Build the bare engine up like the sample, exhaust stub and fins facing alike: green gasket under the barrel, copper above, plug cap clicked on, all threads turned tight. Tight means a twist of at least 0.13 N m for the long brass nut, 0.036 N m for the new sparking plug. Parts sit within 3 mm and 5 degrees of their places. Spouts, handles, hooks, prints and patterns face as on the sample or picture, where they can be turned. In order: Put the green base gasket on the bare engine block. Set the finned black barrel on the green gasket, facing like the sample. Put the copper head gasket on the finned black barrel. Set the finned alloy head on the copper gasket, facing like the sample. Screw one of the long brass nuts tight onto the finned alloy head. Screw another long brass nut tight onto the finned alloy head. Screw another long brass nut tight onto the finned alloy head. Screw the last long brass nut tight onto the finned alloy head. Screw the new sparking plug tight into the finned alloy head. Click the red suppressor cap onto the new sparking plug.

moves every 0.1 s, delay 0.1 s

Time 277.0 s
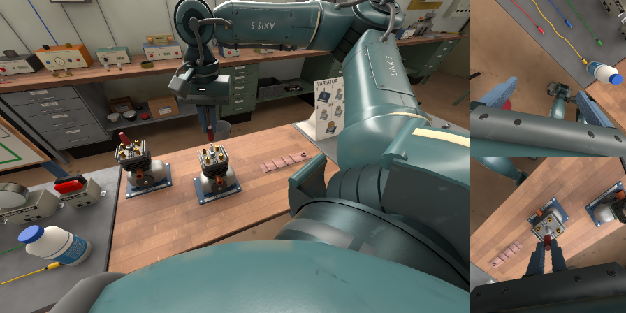C545 R484558337501600499400501509013e558507341 L366557238500600500563500578110e381522167 E460545

hold
R499504501
R499507501
R499509501
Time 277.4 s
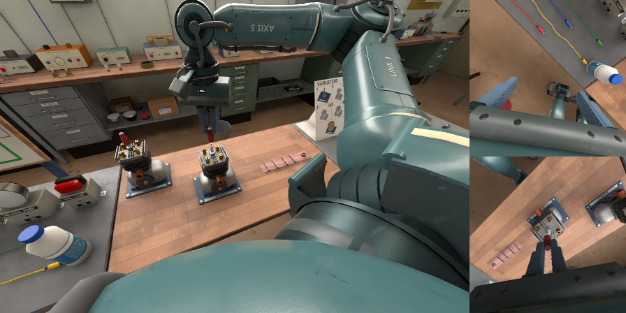C545 R484559337501600499400501509013e558507342 L366557238500600500563499578110e381522167 E460545

R500509501
R500509500
R500508500
R500507500
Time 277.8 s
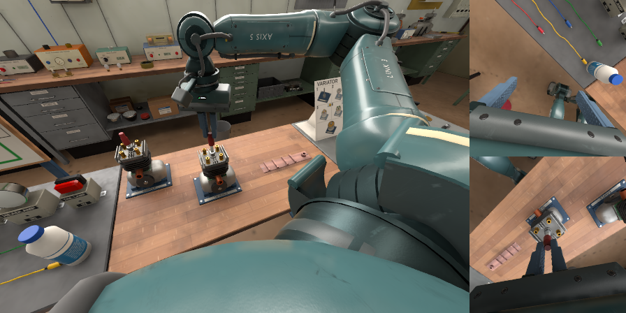C545 R484563338501600499400501509013e558509342 L366557238500600500563499578110e381522167 E460545

R500506500
R500504500
hold
hold
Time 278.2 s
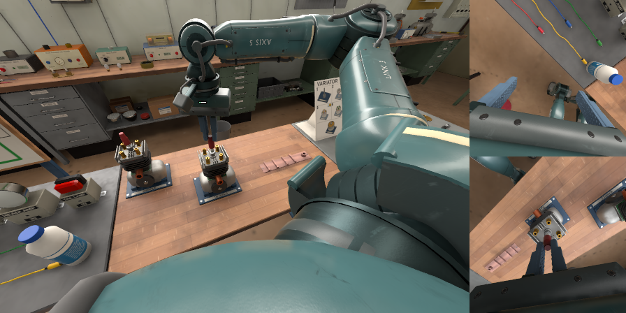C545 R484565338501600499400501509013e558510342 L366557238500600500563499578110e381522167 E460545

hold
R500503500
R500506500
R500508500
R500508500
R501509500
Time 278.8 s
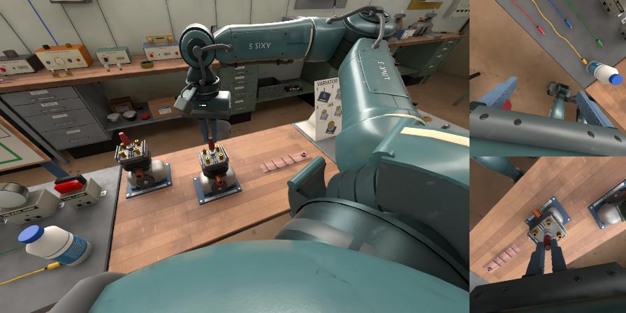C545 R484567338501600499400501509013e558510343 L366557238500600500563499578110e381522167 E460545

R501512500
R501514501500500499500
R501517501
hold
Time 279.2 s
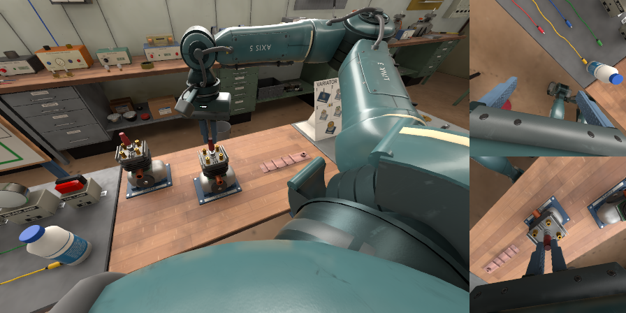C544 R483567338500600500400500509013e558511343 L366557238500600501563499578110e381522167 E460545

hold
R501514501
R501511501
R501508501
R501504501
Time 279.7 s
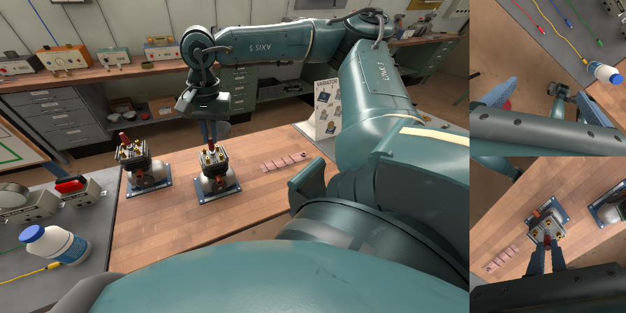C544 R483567338500600500400500509013e558511343 L366557238500600501563499578110e381522167 E460545

R501501501
R501499501
R501498501
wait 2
R501498500500500499510
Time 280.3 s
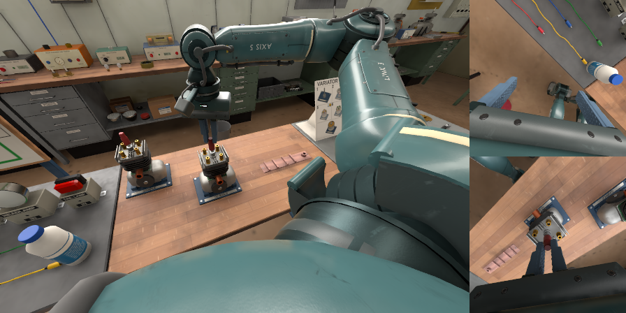C545 R484567337500600499400500509013e558511343 L366557238500600500563499578110e381522167 E460545

hold
hold
hold
R499497500
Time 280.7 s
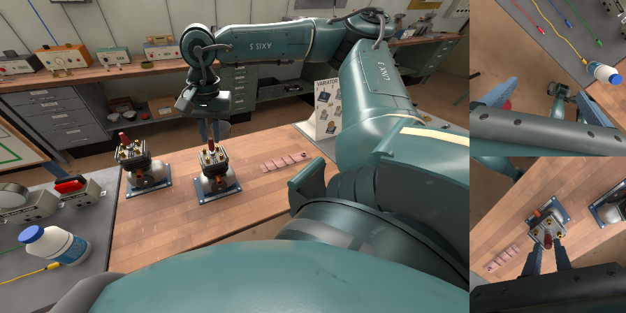C545 R484567337501600500400501509023e558511343 L366557238500600500563499578110e381522167 E460545

R500492500
R501482499
R502471498e502487495
R509470489500500500505
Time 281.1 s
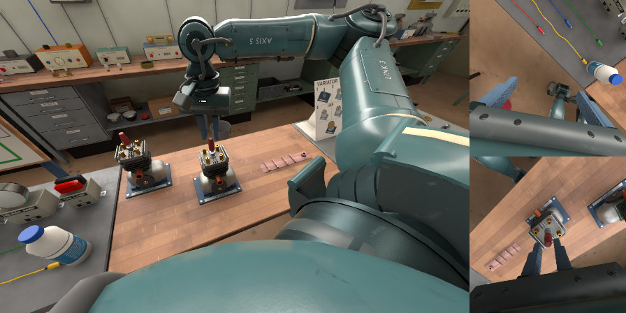C545 R484563337501600499400501509023e558509342 L366557238500600500563499578110e381522167 E460545

R521478476
R529487468500500500506
R529492468
R524495473
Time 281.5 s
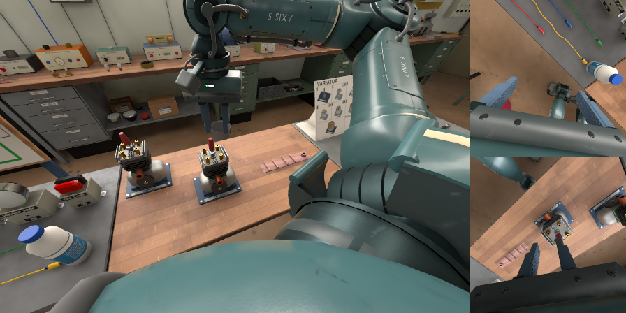C545 R491553329501600500400501509032e564506339 L366557238500600500563499578110e381522167 E460545

R516497481
R509499490
R503500496
hold
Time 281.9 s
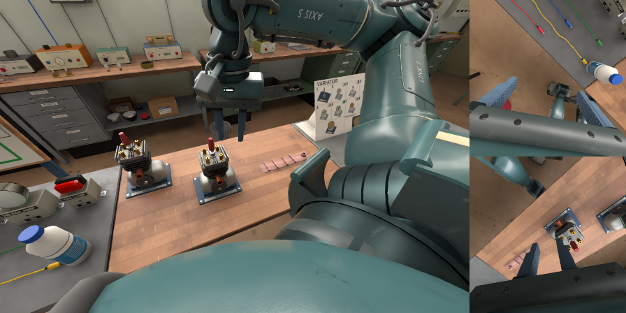C545 R498551321501600500400501509032e570507337 L366557238500600500563499578110e381522167 E460545

hold
hold
hold
hold
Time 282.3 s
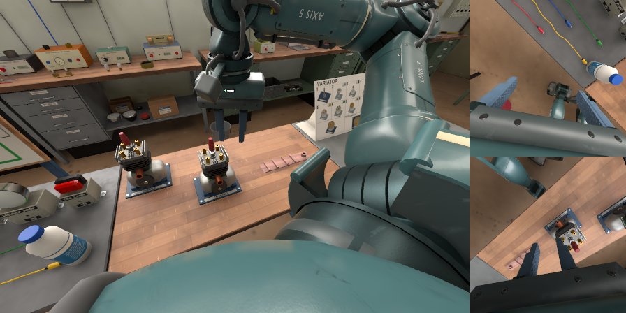C545 R498551320501600500400501509032e570507337 L366557238500600500563499578110e381522167 E460545

hold
hold
hold
hold
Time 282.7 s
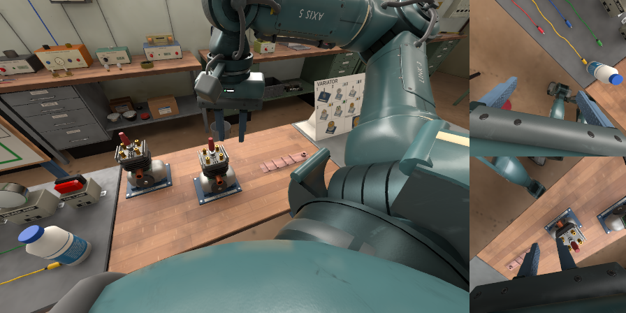C545 R498551320501600500400501509032e570507337 L366557238500600500563499578110e381522167 E460545

done
